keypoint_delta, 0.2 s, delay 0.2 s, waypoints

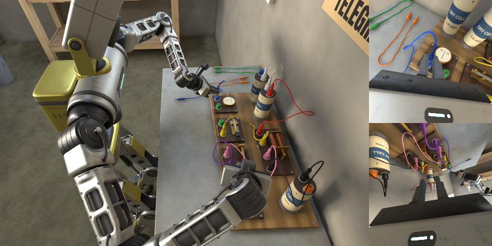R 161 586 341, 23 67 71, -95 0 30, 24. L 141 753 866, 75 59 30, 37 0 -93, 11. Base. Camera 845, -1 75 66, 100 2 0

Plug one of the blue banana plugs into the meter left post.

R500500501 L501502500494502510502502490 B500500500
